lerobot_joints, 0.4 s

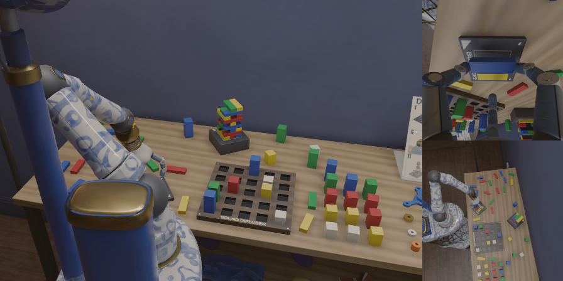R joints -77 42 -65 131 44 34 -14, 401 72 58, 11 -23 -97, 99 -5 13, 82, tips 0 -51 147, 43 26 147, -40 23 146. Torso joints 523. Base. Camera -674 -199 915, 84 5 -54, 6 -100 0
{"j1.pos": -77.1, "j2.pos": 42.3, "j3.pos": -65.1, "j4.pos": 131.1, "j5.pos": 43.6, "j6.pos": 34.1, "j7.pos": -14.2, "grip.pos": 58, "thumb_x.pos": 0.0, "thumb_y.pos": -51.1, "thumb_z.pos": 146.6, "index_x.pos": 43.2, "index_y.pos": 25.6, "index_z.pos": 146.6, "middle_x.pos": -39.7, "middle_y.pos": 22.9, "middle_z.pos": 146.3, "t1.pos": 523.4, "forward.pos": 0.0, "left.pos": 0.0, "turn_left.pos": 0.0}

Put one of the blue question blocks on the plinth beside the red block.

{"j1.pos": -76.1, "j2.pos": 42.9, "j3.pos": -63.6, "j4.pos": 131.1, "j5.pos": 44.5, "j6.pos": 33.3, "j7.pos": -14.6, "grip.pos": 55, "thumb_x.pos": 0.0, "thumb_y.pos": -48.3, "thumb_z.pos": 146.4, "index_x.pos": 41.2, "index_y.pos": 23.5, "index_z.pos": 146.5, "middle_x.pos": -39.8, "middle_y.pos": 22.9, "middle_z.pos": 146.2, "t1.pos": 523.4, "forward.pos": 0.0, "left.pos": 0.0, "turn_left.pos": 0.0}
